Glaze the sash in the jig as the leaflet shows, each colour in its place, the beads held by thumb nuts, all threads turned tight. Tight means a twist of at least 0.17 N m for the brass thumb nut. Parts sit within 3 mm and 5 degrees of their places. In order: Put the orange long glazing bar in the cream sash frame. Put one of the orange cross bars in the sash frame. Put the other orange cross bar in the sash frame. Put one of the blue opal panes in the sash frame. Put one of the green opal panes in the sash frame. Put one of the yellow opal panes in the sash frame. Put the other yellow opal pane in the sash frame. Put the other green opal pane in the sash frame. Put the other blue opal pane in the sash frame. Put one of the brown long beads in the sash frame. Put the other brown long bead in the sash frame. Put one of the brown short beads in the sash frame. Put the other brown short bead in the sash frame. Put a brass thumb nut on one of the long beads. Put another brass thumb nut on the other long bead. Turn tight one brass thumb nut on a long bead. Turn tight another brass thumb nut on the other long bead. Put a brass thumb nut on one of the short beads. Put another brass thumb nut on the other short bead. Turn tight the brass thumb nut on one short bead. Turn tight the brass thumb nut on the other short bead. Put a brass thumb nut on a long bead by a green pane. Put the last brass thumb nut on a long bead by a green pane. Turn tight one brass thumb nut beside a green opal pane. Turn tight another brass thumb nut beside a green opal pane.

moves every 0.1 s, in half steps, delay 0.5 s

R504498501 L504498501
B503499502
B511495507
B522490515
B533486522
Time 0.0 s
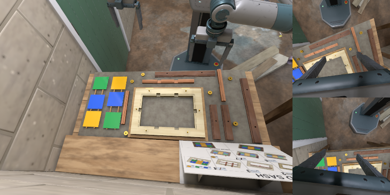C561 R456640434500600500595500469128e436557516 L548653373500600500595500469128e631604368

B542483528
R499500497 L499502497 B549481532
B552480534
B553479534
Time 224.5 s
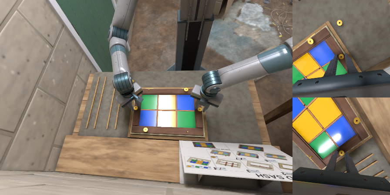C561 R454698340500600500423500436030e440641423 L543698331499600500587500451032e616588343

R478502637503382499500 L564512591502392501500
R480508638503382499500 L558516580502404501500
R481514630503388499500 L545514562502424501500
R484514616503400499500 L531512542501450498500
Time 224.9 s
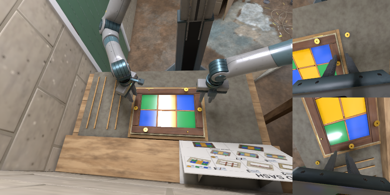C561 R452694355499600499459499409035e429636434 L551694342500600500600500493036e626587343

R488512589503424499500 L519506524500472500500
R491508558501450498500 L508502512500488500500
R496504533500472500500
hold
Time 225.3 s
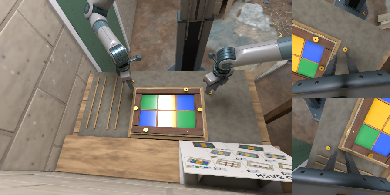C561 R448695377499600499524499403035e413623451 L561696356499600500587500550036e639595348

hold
R501498503
hold
hold
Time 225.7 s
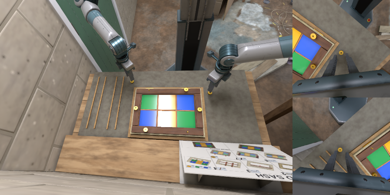C561 R446697390500600500560500420035e404610461 L564697360500600500577500563036e643599351

hold
hold
R501500503
hold
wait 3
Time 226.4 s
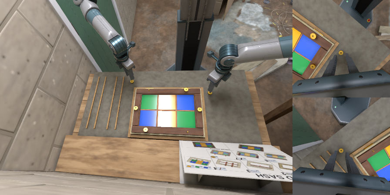C561 R446697391500600500564500423035e403608462 L564697360500600500577500564036e643599351

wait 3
R500508500 L502508501
R500518500 L499520502
R500536500 L499538502
R502548501 L499550502e485524507
R502556501 L499558502
R502556501500500500500 L499556502
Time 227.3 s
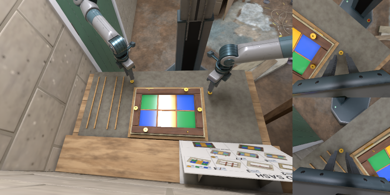C561 R445697392500600500564500423035e403608462 L564697360500600500577500564036e643599351

R502546501 L501546503
R501532503 L502534501
R502518501 L504520501
R503510503 L502512501
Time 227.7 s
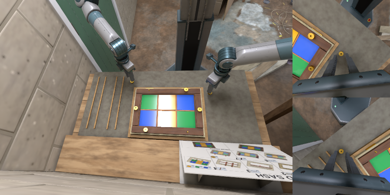C561 R445702391500600500564500423035e404611462 L564702360500600500577500564036e642602352

hold
hold
hold
R502498501500500500465 L501498503500500500465
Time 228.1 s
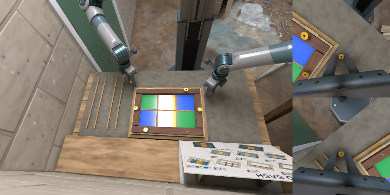C561 R445710391500600500564500423035e407616462 L564710360500600500577500564036e640606354

hold
hold
hold
L502498501
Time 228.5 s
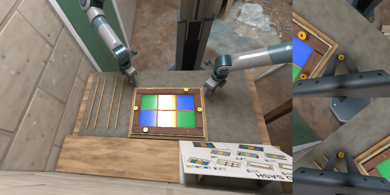C561 R445712391500600500564500423035e408616463 L564712360500600500577500564036e640607354

hold
hold
R501488503 L502488501
R501474503 L502474501
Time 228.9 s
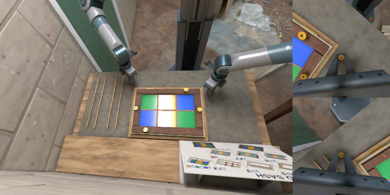C561 R445712391500600500564500423023e408617462 L564712360500600500577500564022e640607355

R501442503 L502444501
R504418501 L502420501500498500500
R509414493500494500500 L497414492500492500500
R523426485500484500500 L488426481500480500500
R550452463500460500500 L467452451500454500500
R578472442500434500500 L447474420500426500500
R606486418500406500500 L424486390500398500500e427514490
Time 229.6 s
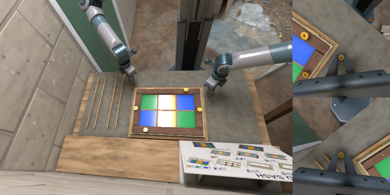C561 R445709391500600500564500423023e407615463 L564709360500600500577500564022e641605354

R619490406500386500500 L412490371500382500500
R616490409500372500500 L406490360498372499500
R599490424500368500500 L403492356497368501500
R568490451500366500500 L403492356496364500500
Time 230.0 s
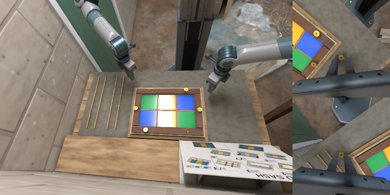C561 R448697389500600500570500428023e404611459 L562697357500600500570500571022e642600351

R540492472498366499500 L402492358496364500500
R519494490498368499500 L410494370496366500500
R507496498500368500500 L420494384496368500500
R504496501500368500500 L441498413496368500500
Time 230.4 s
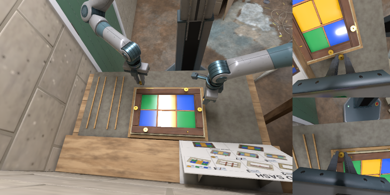C561 R465695375500600500598500479023e412621441 L548695337500600501517499599022e628602349

R504496501500368500500 L462498441496368499500
R502496501500366500500 L484500468496366499500
R504498501500366500500 L495500485496366499500
R503500503500366500500 L501502496498364499500
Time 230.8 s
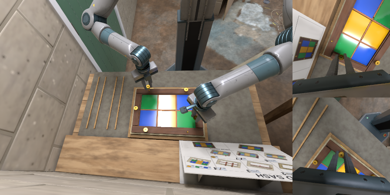C561 R474694368500600500586500551023e415620429 L532694314500600502444499583022e606604350

R501502503500366500500 L501504503498364499500
R499502502500366500500 L501504503500364500500
R499502502500364500500 L501506503500366500500
R502504501500364500500 L504506501500366500500
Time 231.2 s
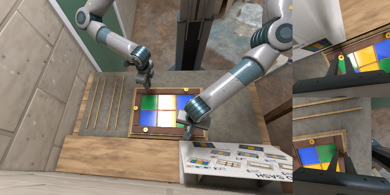C561 R474694368500600500528500596023e412614424 L523694302500600501403500523022e589603352

R504504501500364500500 L503508503500366500500
R504506501500366500500 L503508503498364499500
R503506503500366500500 L503508503498366499500
R501508503500366500500 L503506503500378500500
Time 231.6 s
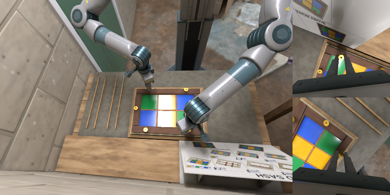C561 R474695368500600500455500589023e410609420 L523695301500600500414500449022e587605354

R501508503500368500500 L503506503500396500500
R501506503500380500500 L503504503500426500500
R501504503500396500500 L501502503500454500500
R502502501500426500500 L501498503500476500500
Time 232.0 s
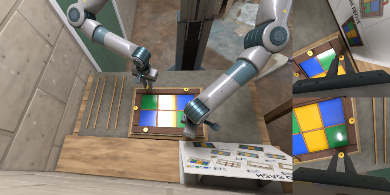C561 R474696368500600500406500533023e409604416 L523696301500600500472500404022e586607355

R501502503500452500500
hold
R501498503500490500500
hold
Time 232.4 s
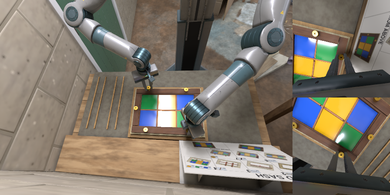C561 R474697368500600500408500461023e408601413 L523698301500600500533500406022e585609357

hold
hold
hold
hold
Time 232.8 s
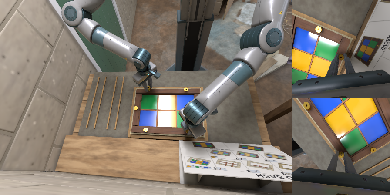C561 R474698368500600500426500433023e408599411 L523698301500600500543500410022e584609357

L505496504
hold
R504498501
hold
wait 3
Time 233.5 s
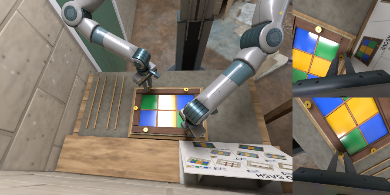C561 R474698368500600500427500432023e408599411 L523698301500600500543500410022e584609357

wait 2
R502502501 L503502503
R502508501 L501506503
R502512501 L501510503
R503512503 L501510503
R503510503 L503510503
R503510503 L503508503
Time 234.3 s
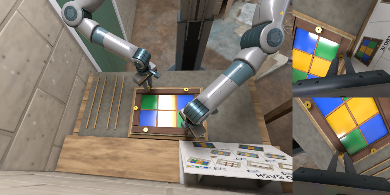C561 R474698368500600500427500432023e408599411 L523698301500600500543500409022e585609357

R502508501 L503508503
R502506501500506500500 L503506503500508500500
R502504501500546500500 L503502503500546500500
R502502501500592500500 L503500503500592500500
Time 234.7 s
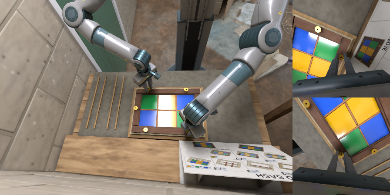C561 R474700368500600500427500432023e409600411 L523700301500600500542500409022e583609358

R502502501500630500500 L503498503500628500500
R502502501500646500500 L501498503500646500500
R502502501500652500500 L501498503500650500500
R502502501500652500500 L501498503500652500500
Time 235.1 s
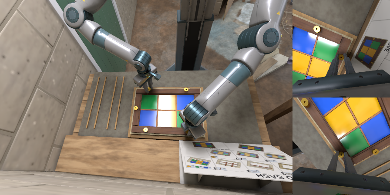C561 R474702368500600500427500432023e409600411 L523702301500600500542500409022e582610358

R502502501500654500500 L501498503499652502500
R502502501500654500500 L501498503499652502500
R502502501500654500500 L501498503500654500500
R502500501500654500500 L501498503500652500500
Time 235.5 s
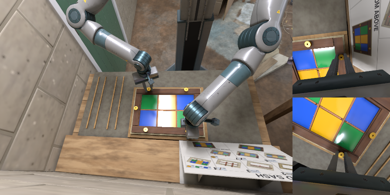C561 R474702368500600500401500484023e410604414 L523702301500600500484500401022e582608357

R502500501500654500500 L501498503500652500500
R502500501500654500500 L501498503500652500500
R502500501500654500500 L501498503500652500500
R502500501500654500500 L500498504500654500500
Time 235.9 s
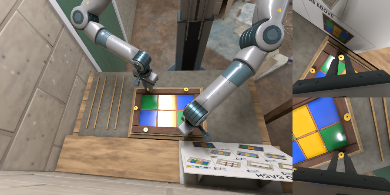C561 R474702368500600500423500564023e411610419 L523702301500600500415500447022e583606356

R502500501500654500500 L500498504500654500500
R502500501500654500500 L500498504500652500500
R502500501500654500500 L500498504500652500500
R502500501500654500500 L502498505500652500500
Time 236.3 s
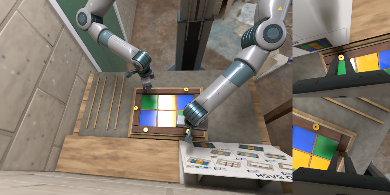C561 R474702368500600500498500600023e413616424 L523702301500600500404500529021e583605355

R502500501500654500500e539550532 L502498505500654500500e489502502
R502500501500654500500 L502498505500652500500
R502500501500654500500 L502498505500652500500
R502500501500654500500 L502498505500652500500
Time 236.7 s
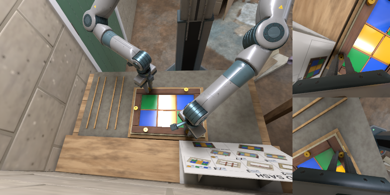C561 R474702368500600500574500567023e417623430 L523702301500600500460500592021e583603354

R502500501498654499500 L502498505500652500500
R502500501498654499500 L502498505500654500500
R502500501498654499500 L502498505500654500500
R502500501500654500500 L503498503500652500500
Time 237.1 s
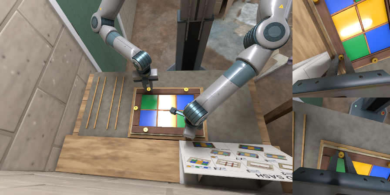C561 R474702368500600500599500488023e423631435 L523702301500600500543500590021e583603354

R502500501500654500500 L503498503500650500500
R503500499500656500500e613560523 L503498503500618500500
R503500499500658500500 L503498503500572500500
R503500499500660500500 L503498503500532500500
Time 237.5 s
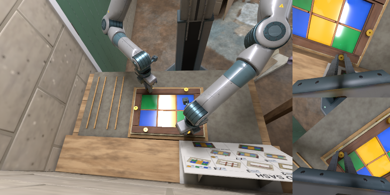C561 R474702368500600500556500417023e433640442 L523702301500600500596500527021e583602353

R503500499499660502500e638546507
R502500501499626502500
R502500501499578502500
hold
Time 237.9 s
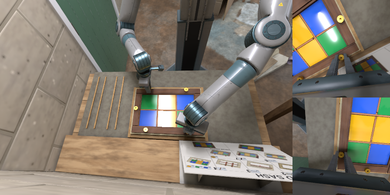C561 R474702368500600500474500403023e449651448 L523702301500600500586500448021e583601353

hold
hold
hold
R501500503500452500510 L503498503500452500510
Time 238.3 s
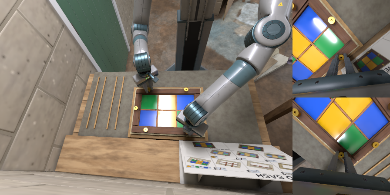C561 R474702368500600500410500456022e470658449 L523702301500600500577500436021e583601353

R501500503500404500509e411476498 L501498503500404500509
R501498503500366500500 L501498503500366500500
R501498503501354498500 L501496503500354500500
R501498503501350498500e371448479 L501496503500350500500
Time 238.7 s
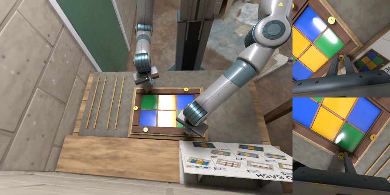C561 R474702368500600500405500470022e474659449 L523702301500600500577500437021e583601353

R501498503501348498500 L503496503500348500500
R501496503501346498500 L503498503500348500500
R501496503501346498500 L503498503500348500500
R501496503501346498500 L503498503500348500500
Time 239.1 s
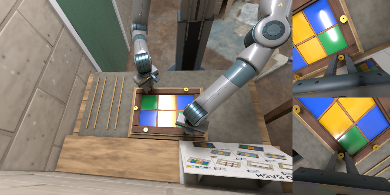C561 R474702367499600500424499435031e463656449 L523702301500600500596500472030e582601353

R501498503501348498500 L503496503500348500500
R501498503501348498500 L503496503500346500500
R501498503501348498500 L503496503498346499500e495512509
R501496503500348500500 L503498503498348499500
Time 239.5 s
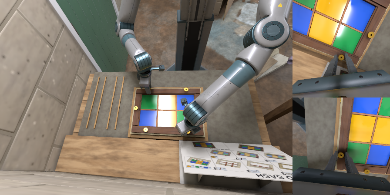C561 R474702368499600500498500400031e444648446 L523702301500600500585500553030e582602354

R501496503500348500500 L501498503498348499500
R501498503502348501500 L503498503500348500500
R501498503502348501500 L503496503500348500500
R501498503502348501500 L503496503500348500500
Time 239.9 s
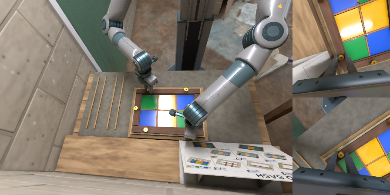C561 R474702368500600500574500433031e430638440 L523702301500600501515499599030e582603354

R501498503501348498500 L503496503498348499500
R501498503501348498500 L503498503498348499500
R501498503501348498500 L503498503498348499500
R501496503500348500500 L503498503500346500500
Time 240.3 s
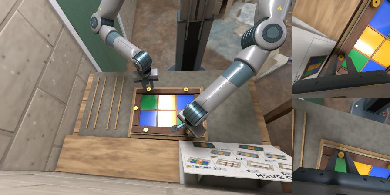C561 R474702368500600499599501512031e421628434 L523702301500600500435500576030e582604355

R501496503500348500500 L503498503500346500500
R503496503500348500500 L503496503500348500500
R501498503500348500500 L503496503500348500500
R502498501500348500500 L501496503500348500500
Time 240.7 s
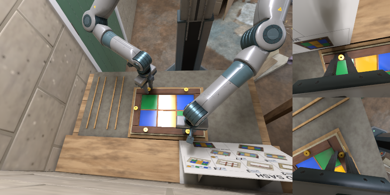C561 R474702368500600500556500583031e415620427 L523702301500600500400500502030e583606356

R502498501500348500500 L503498503500348500500e484512513
R502498501500348500500 L503498503500350500500
R501498503500348500500 L502498505500416500500
R501498503500348500500 L503496503498508499470
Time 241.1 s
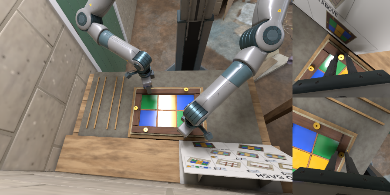C561 R474702368500600500474500597031e412614422 L523702301500600500434500425030e583607357

R501496503500348500500 L501498503498590499500
R501496503500348500500 L503498503500632500500
R503498503500400500500 L501498503500648500500
R501498503500490500500 L501498503500652500500
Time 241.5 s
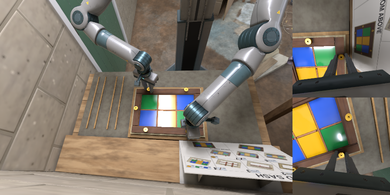C561 R474702368500600500410500544031e411608417 L523702301500600500512500401030e583609358

R504498501500576500470 L501498503500652500500
R502498501500626500500 L500498504500652500500
R502498501500646500500 L500498504499652502500
R502498501500652500500 L502498505499652502500
